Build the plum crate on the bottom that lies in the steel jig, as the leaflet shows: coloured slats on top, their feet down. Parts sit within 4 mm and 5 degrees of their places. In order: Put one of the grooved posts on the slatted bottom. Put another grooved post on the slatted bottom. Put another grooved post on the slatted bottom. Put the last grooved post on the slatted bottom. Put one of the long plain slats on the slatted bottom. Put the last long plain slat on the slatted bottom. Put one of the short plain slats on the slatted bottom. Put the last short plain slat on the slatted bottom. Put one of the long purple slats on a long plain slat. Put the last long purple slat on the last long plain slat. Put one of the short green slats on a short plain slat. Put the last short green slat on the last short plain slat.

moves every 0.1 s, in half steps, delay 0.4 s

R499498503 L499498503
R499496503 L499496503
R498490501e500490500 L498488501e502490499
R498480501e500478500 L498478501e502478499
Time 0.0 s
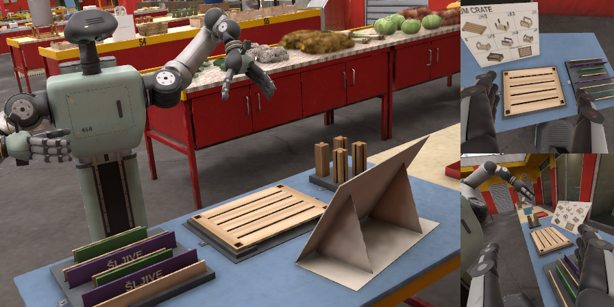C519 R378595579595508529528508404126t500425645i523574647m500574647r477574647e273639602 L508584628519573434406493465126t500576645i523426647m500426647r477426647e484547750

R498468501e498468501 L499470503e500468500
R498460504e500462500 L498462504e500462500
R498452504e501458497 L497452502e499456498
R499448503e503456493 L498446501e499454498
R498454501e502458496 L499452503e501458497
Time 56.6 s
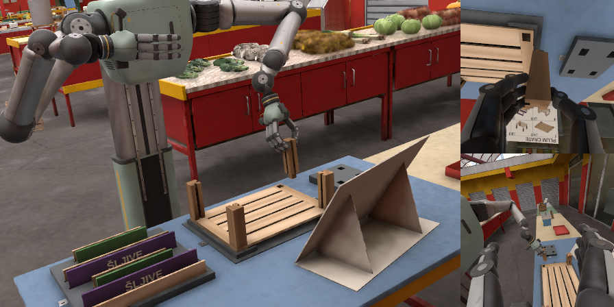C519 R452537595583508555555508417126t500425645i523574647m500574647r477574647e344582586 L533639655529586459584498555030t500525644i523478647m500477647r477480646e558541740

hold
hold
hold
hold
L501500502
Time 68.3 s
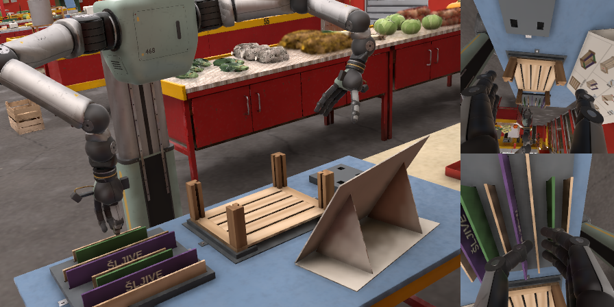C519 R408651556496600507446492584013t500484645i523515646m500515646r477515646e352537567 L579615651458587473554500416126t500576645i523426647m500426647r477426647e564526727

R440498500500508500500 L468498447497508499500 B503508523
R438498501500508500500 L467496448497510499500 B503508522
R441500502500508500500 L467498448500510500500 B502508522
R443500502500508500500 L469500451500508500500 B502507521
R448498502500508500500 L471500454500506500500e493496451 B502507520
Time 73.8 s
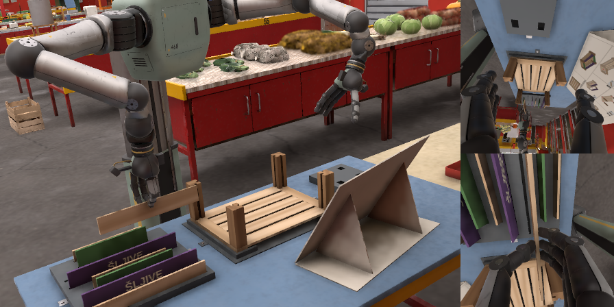C519 R434641578495600507446491583000t500491644i523508646m500508646r477508646e374536566 L580615651458587473555500417126t500576645i523426647m500426647r477426647e566527730

R574470568e616486478
R574476568e624474485
R575478567e627466498
R575484567e627474508
R576490569e625488519
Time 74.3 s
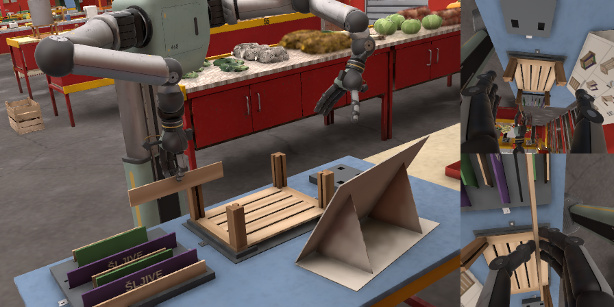C519 R454631596495600508446490583000t500491644i523508646m500508646r477508646e401533559 L580615651458587473555500417126t500576645i523426647m500426647r477426647e566527730

R575496570501500502500
R575498567
R574498566e601498535
R566498561502500499500e592482541
R548504545e567482534
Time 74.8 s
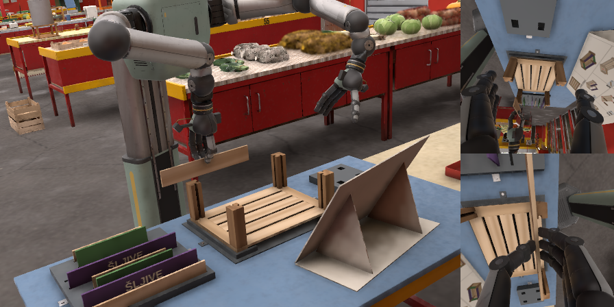C519 R477627616494599508446490583000t500491644i523508646m500508646r477508646e435528561 L580615651458587473555500417126t500576645i523426647m500426647r477426647e566526730

R529508528
R511506512t500524487i500486494m500486494r500486494
hold
hold
hold
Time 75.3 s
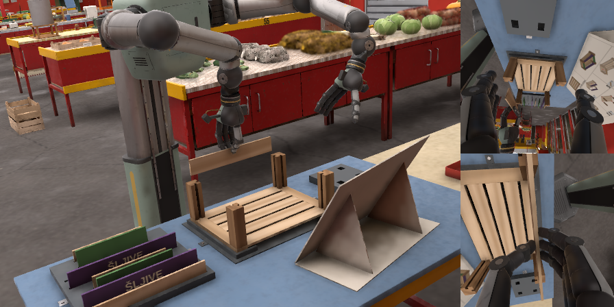C519 R493628629493599509446489583000t500491644i523508646m500508646r477508646e456526571 L580615652458586473555500417126t500576645i523426647m500426647r477426647e566526730

hold
hold
hold
hold
hold
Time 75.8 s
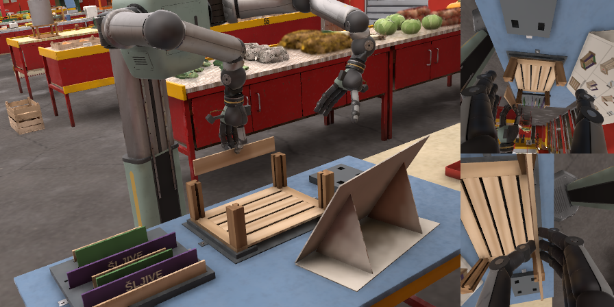C519 R493628630494599509446489583000t500490644i523508646m500508646r477508646e456527571 L580615651458587473555500417126t500576645i523426647m500426647r477426647e566526730

hold
R499508503502500499500
R502518506502500496500
R501520504
R498516501
R498514501
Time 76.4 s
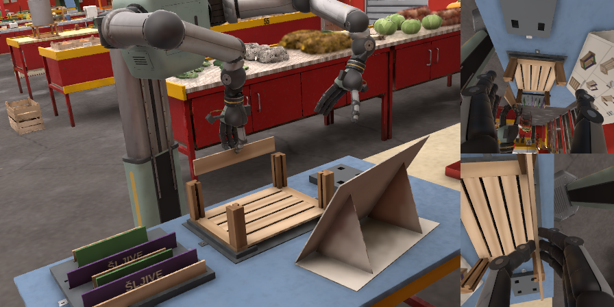C519 R494629630494599510446489583000t500490644i523508646m500508646r477508646e456527571 L580615652458587473555500417126t500576645i523426647m500426647r477426647e566526730

R498516501
R498518501
R498518501
hold
R496502501
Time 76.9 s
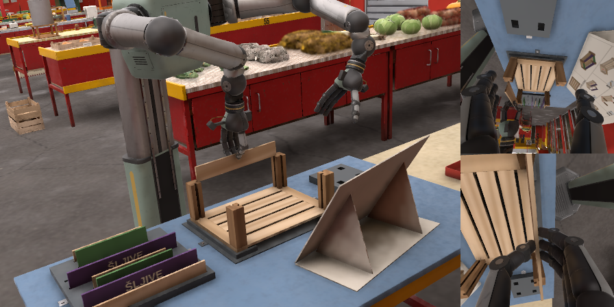C519 R494635631495599510446489583000t500490644i523508646m500508646r477508646e457531571 L580615652458587473555500417126t500576645i523426647m500426647r477426647e566526730

hold
hold
R498524501
R498550501
R497568499
R500574500499500498500
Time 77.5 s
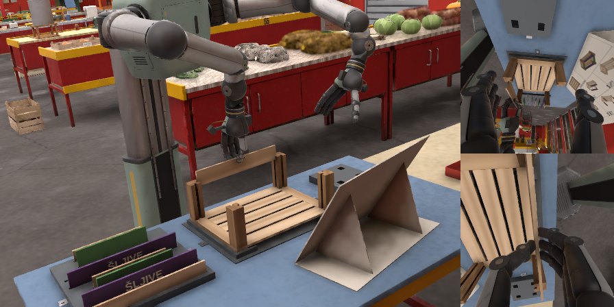C519 R494637631495599510446489583000t500490644i523508646m500508646r477508646e457533571 L580615652458587473555500417126t500576645i523426647m500426647r477426647e566526730

R498574501e513540515
R498566501e510536515
R497548499
R498530501
R498514501
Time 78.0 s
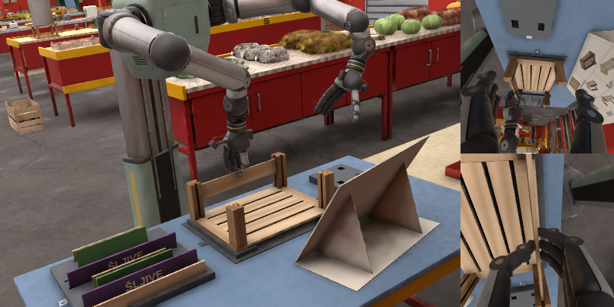C519 R494653631495599510446489583000t500490644i523508646m500508646r477508646e459544574 L580615652458587473555500417126t500576645i523426647m500426647r477426647e566526730

hold
hold
R498500501t500518491i500489495m500490495r500489495
Rt500506498i500496499m500496499r500496499
Rt500499500i500501500m500501500r500501500
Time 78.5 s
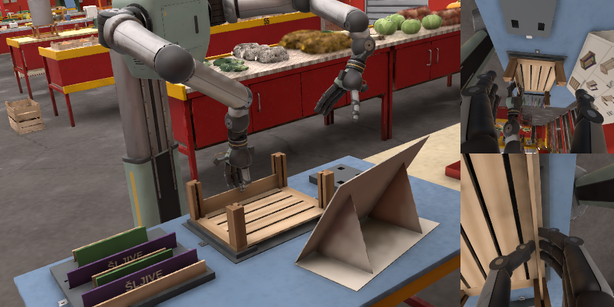C519 R494663631496599509445490583000t500490644i523508646m500508646r477508646e460549576 L580615652458587473555500417126t500576645i523426647m500426647r477426647e566526730

hold
Ri500501500m500501500r500501500
Rt500500499i500501500m500501500r500501500
Rt500498500i500503500m500503500r500503500
Rt500496500i500504500m500504500r500504500
Rt500496500
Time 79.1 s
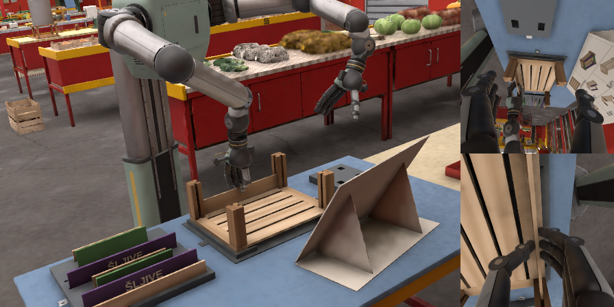C519 R494663631496599509445490583004t500488645i523510647m500510647r477510647e460549576 L580615652458587473555500417126t500576645i523426647m500426647r477426647e566526730

hold
hold
Ri500501500m500501500r500501500
R497494499
R496472498
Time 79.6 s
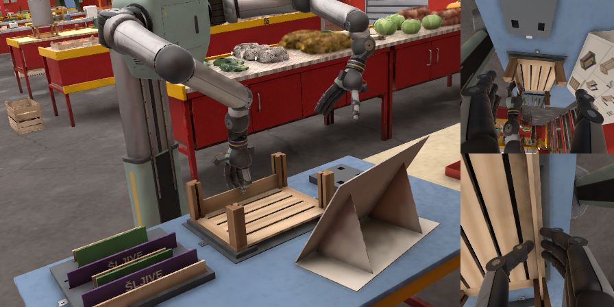C519 R494663631496599509445490583012t500484645i523514647m500514647r477514647e460549576 L580615652458587473555500417126t500576645i523426647m500426647r477426647e566526730

R494452492
R480454463
R462466431
R454474412
R451478405e421466460
R450480403498500501500e420466465
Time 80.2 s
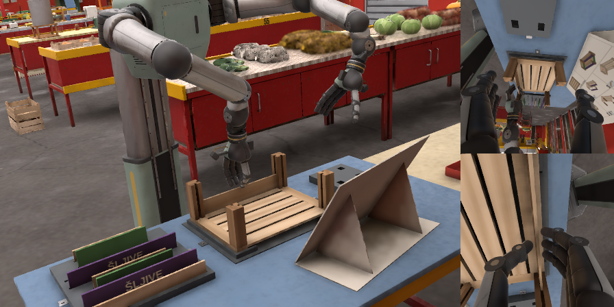C519 R491654625496599509445490583013t500484645i523515647m500515647r477515647e456544572 L580615652458586472555500417126t500576645i523426647m500426647r477426647e566526730

R451482405e419468471
R451482405
R450484403
R451488405e414502488
R450492403
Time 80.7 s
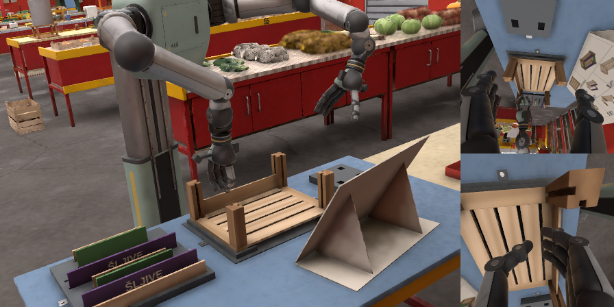C519 R480650602496600509445490583013t500484645i523515647m500515647r477515647e433535561 L580615651458587473555500417126t500576645i523426647m500426647r477426647e566526730

R450496403
R453498404497500499500
R453502404
R454504405
R454504405
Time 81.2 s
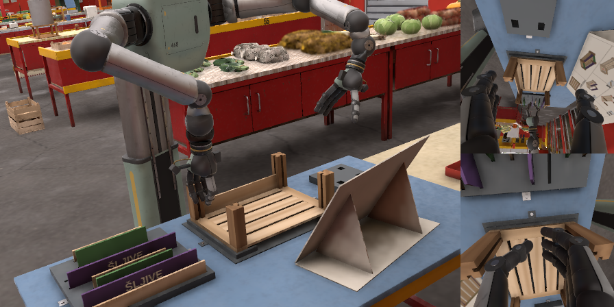C519 R467647575495600509445490583013t500484645i523515647m500515647r477515647e410533558 L579615651458587473555500417126t500576645i523426647m500426647r477426647e566526730

R451504405
R451504405
R450504403497500499500
R454504405
R454504405
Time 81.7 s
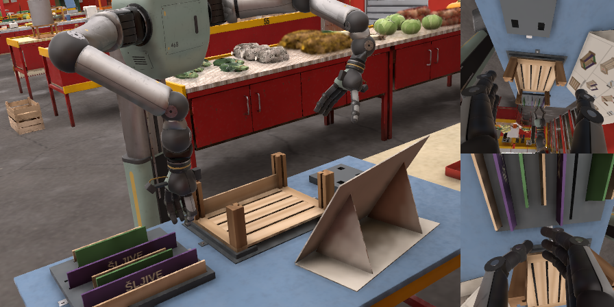C519 R454648548495600508445491583013t500484645i523515647m500515647r477515647e399533559 L580615651458587473555500417126t500576645i523426647m500426647r477426647e566526730

R455504410
R458504415497500499500
R471508440e528528498
R482512466e524524500
R489510488
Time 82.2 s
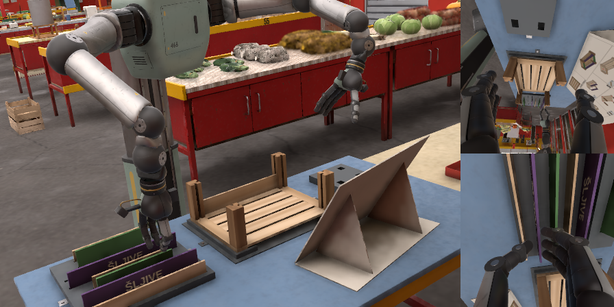C519 R441650521496600507445491583013t500484645i523515647m500515647r477515647e400535559 L579615651458587473555500417126t500576645i523426647m500426647r477426647e566526730

hold
R499498503
hold
hold
hold
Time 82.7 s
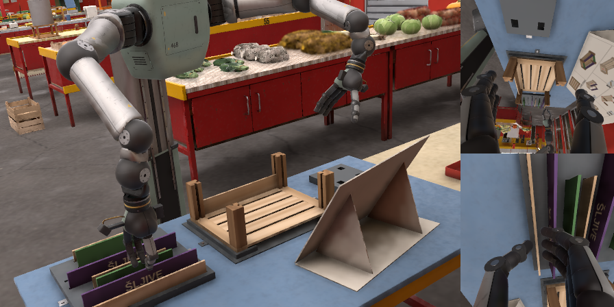C519 R436653511496600507445492583013t500484645i523515647m500515647r477515647e404538559 L580615651458587473555500417126t500576645i523426647m500426647r477426647e566526730

hold
R501496504
R502496506
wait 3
R498522504
R496548505
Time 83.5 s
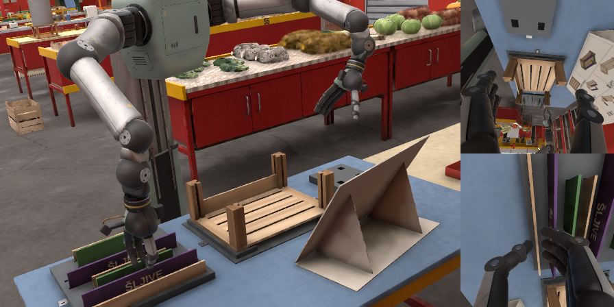C519 R436653511496600506445492583013t500484645i523515647m500515647r477515647e404538559 L580615651458587473555500417126t500576645i523426647m500426647r477426647e566526730

R497554507500502500500
R501546504
R499538503
R498528504
R498514504
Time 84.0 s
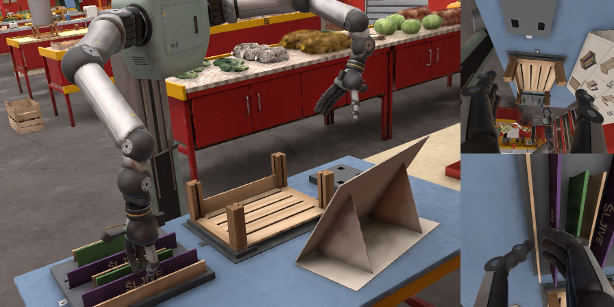C519 R436661512496600507446492584013t500484645i523515647m500515647r477515647e408543559 L580615651458587473555500417126t500576645i523426647m500426647r477426647e566526730

R499502503
hold
Rt500501500i500498500m500498500r500498500
Rt500504500i500494500m500495500r500494500
Rm500495500
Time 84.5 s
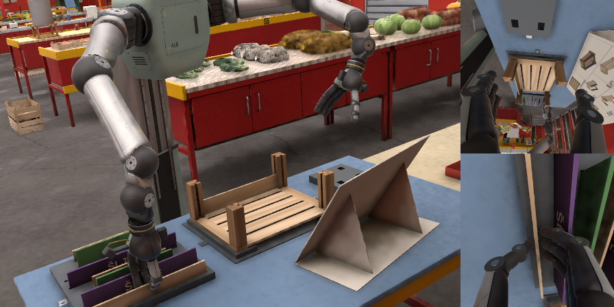C519 R436668512496600506446492584013t500484645i523515647m500515647r477515647e411548560 L580615651458587473555500417126t500576645i523426647m500426647r477426647e566526730

Rt500504501i500494500m500494500r500494500
Rt500504501i500494500m500494500r500494500
Rt500500499m500494500
Rt500510495i500495497m500496497r500495497
Rt500520489i500491495m500492495r500491495
R499494503t500528484i500488493m500489493r500488493
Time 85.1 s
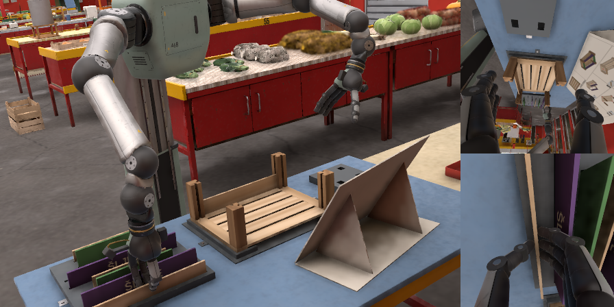C519 R436668512496600506446492584004t500487645i523509647m500509647r477509647e411548560 L580615651458587473555500417126t500576645i523426647m500426647r477426647e566526730

R499472506t500526485m500488494r500487494
R501450504t500525486i500487494
R510436510
R524432517r500486493
R549440532
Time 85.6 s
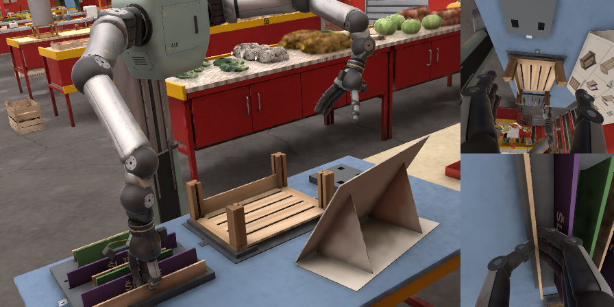C519 R436667512496600507446492584000t500489644i523507646m500507646r477507646e409547560 L580615651458587473555500417126t500576645i523426647m500426647r477426647e566526730

R572450545503500501500
R583456550
R583458550
R582458553
R581456551501500502500e550482502
